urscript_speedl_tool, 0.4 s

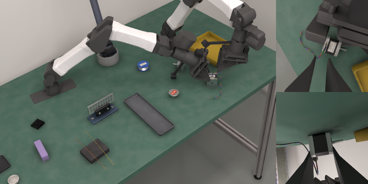R 197 1149 1338, 84 54 -6, 8 -1 100, 40. L 238 1089 1318, -22 97 -8, -2 7 100, 23. Camera 1190, -6 67 74, 100 8 0

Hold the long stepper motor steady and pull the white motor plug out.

speedl(in_tool([0.003, -0.006, -0.005, -0.33, 0.01, -0.19]), a=5) # right
rq_move(154) # right
speedl(in_tool([0.009, 0.003, 0.026, 0.00, 0.13, -0.02]), a=5) # left
rq_move(182) # left
